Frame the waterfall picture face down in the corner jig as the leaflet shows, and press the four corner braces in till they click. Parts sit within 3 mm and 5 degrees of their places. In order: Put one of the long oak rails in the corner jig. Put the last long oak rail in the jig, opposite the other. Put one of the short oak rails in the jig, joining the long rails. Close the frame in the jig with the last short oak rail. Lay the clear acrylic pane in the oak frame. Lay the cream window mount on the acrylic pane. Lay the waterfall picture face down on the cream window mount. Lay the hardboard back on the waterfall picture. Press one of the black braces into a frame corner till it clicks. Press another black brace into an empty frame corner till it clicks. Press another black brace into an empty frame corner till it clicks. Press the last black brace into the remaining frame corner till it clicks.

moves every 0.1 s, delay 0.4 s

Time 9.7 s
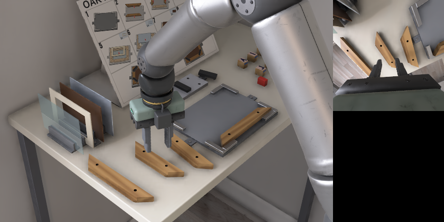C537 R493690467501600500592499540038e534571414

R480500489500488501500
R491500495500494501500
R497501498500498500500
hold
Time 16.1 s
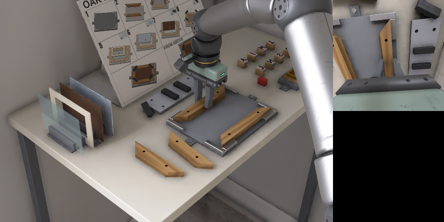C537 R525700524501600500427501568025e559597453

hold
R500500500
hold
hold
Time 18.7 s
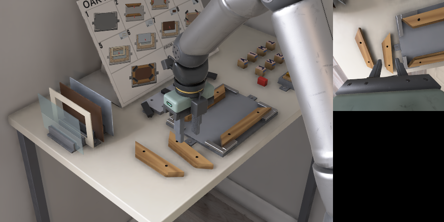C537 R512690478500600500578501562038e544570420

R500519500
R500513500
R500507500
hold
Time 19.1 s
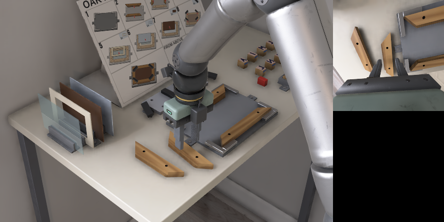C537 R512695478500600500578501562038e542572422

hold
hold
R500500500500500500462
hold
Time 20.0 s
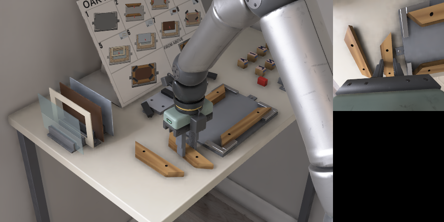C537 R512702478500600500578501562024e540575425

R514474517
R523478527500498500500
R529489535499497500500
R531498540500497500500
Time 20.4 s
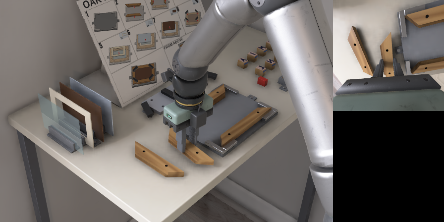C537 R512697479500600500578500563024e541574424

R532500541500497500500
R533499540500497499500
R533499540501497500500
R532499540501496500500
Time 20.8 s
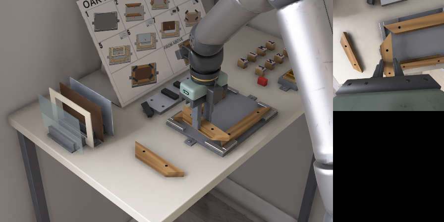C537 R523690492500600500576501565024e547573426

R533499540500497500500
R531501539500497500500
R530502538501497500500
R524506529501498500500
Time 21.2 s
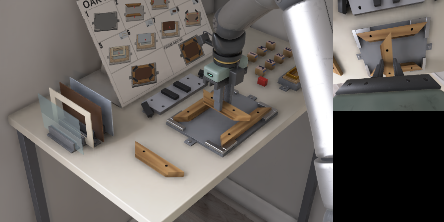C537 R537690510500600500572500569024e553579436

R513513516
R504513506500499500500
R501506502
hold
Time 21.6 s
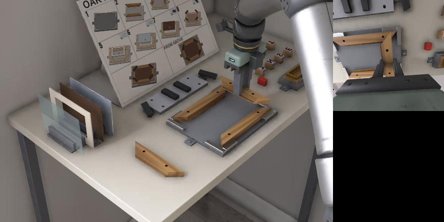C537 R549690525500600500569500572024e560588447

R500500500
hold
hold
hold
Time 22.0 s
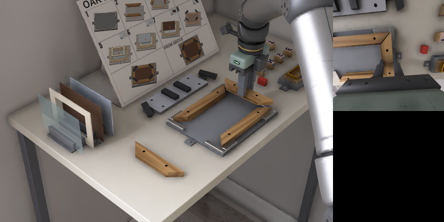C537 R553694530500600500568501573024e562593451

hold
R500502500
R500505499500501499500
R499506499
R499505499
R499504499
R499503499
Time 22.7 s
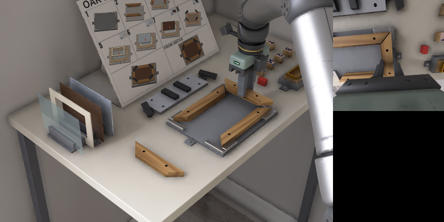C537 R553695530500600500568500573024e562593451

R499503499
R500504499
R500503500
R500502501
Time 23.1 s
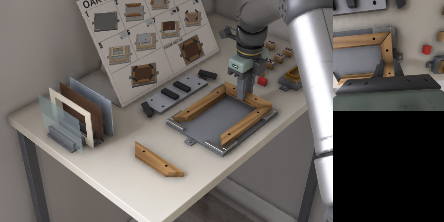C537 R553697529500600500569500573024e561594451

R500502501
R501502500
R501503500
R500503500
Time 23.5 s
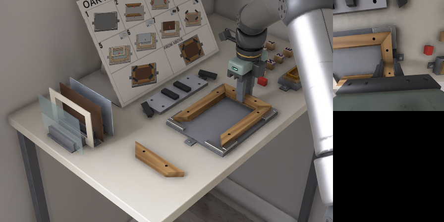C537 R553698529500600500569500573024e561594451

hold
hold
R500501500500500500513
hold
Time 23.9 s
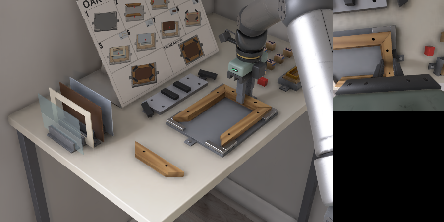C537 R553699529500600500569500573024e561595452

hold
hold
hold
hold
R499489499
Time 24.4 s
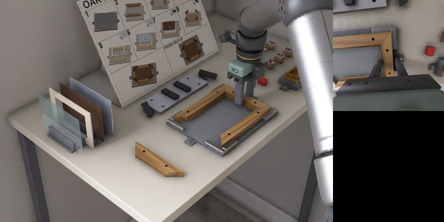C537 R553700529500600500569500573038e561595452

R496480496
R486477486
R475481476
R467488468
R464496465
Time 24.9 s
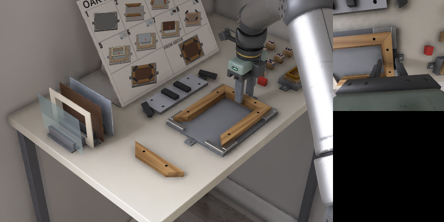C537 R552697529500600500569500573037e561594451

R463500463
R463500463
R463500463
R462501463
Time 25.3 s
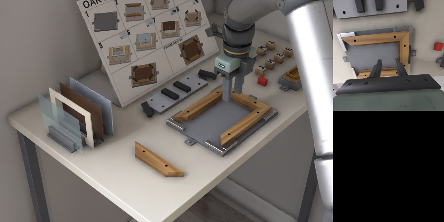C537 R541690517500600500569500573037e557585443

R462500463
R462500464
R463500463
R463500463
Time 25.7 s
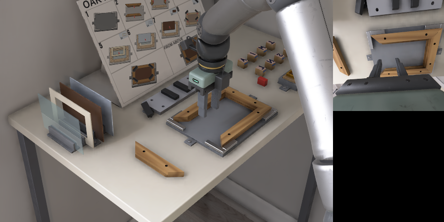C537 R524690501500600500569500573037e550578434

R464500464
R466500468
R474500475
R483500483
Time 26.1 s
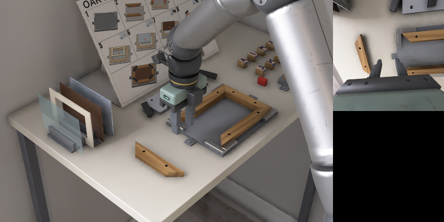C537 R510690486500600500569500573037e543574425

R492500491
hold
hold
hold
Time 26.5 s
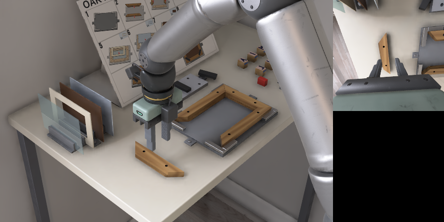C537 R495690471500600500569500573037e537572418

R499507500
R499514500
R499520499
R500521499
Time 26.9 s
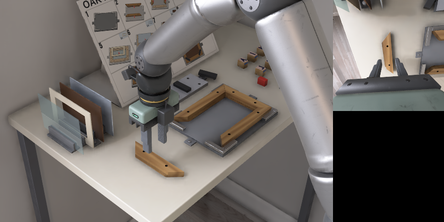C537 R494690470500600500569500573037e536572417

R500518500
R500513500
R500507500
hold
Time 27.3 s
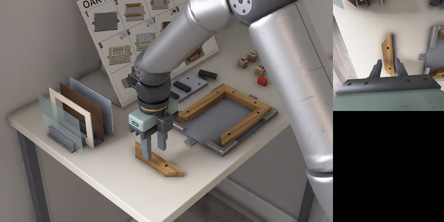C537 R493696469500600500569500573037e534574419

hold
R500499500500500500462
hold
R500500500
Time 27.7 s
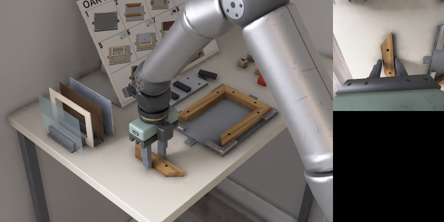C537 R493702469500600500569500573037e532577422

hold
R500498500
R500490500
R501481501500503500500
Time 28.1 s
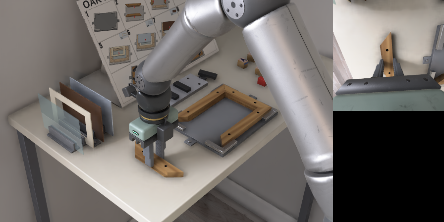C537 R493702469500600500569500573024e532577422

R504475504500514500500
R508474507500525500500
R511484510500534500500
R512495511500539500500
R513500512500541500500
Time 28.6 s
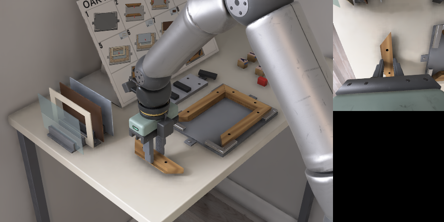C537 R493697469500600500570500571024e533575420

R513499512500541500500
R512499512500541500500
R512500512500541500500
R513500512500541500500
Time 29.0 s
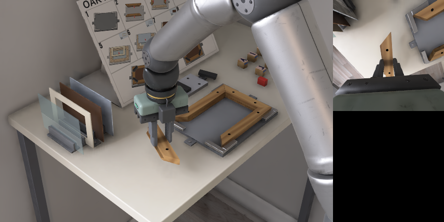C537 R498690474500600500595500530024e534572416

R513500512500541500500
R513500511500541500500
R513499511500541500500
R513499512500541500500
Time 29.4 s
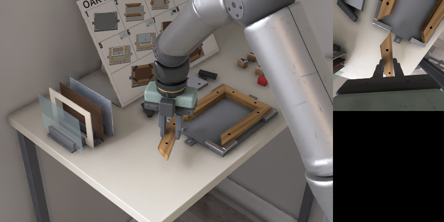C537 R503690479500600500594500467024e532573416

R512499512500541499500
R512500512500541499500
R512499511501540500500e488508500
R513499511501540500500
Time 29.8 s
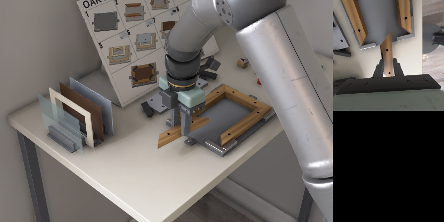C537 R509690484499600500556500417024e529575416

R513499512500541500500
R513501512500540500500
R511503510500536500500
R507510506500524500500
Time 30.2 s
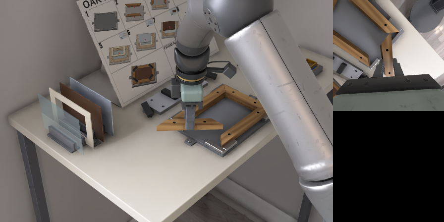C537 R514690489500600500504500400024e524578416

R504515504500512500500
R502511502500505500500
R500504500
hold
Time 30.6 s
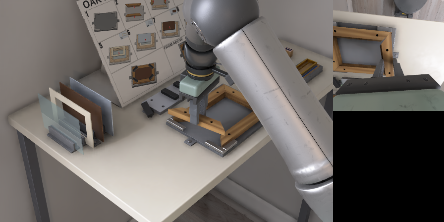C537 R520690494500600500441500419024e520582418

hold
hold
hold
hold
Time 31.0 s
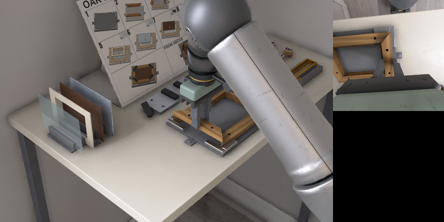C537 R521694495500600500432500427024e519585420

R500502500
R500504500
R500506501
R501505501
R501504501
R501503501
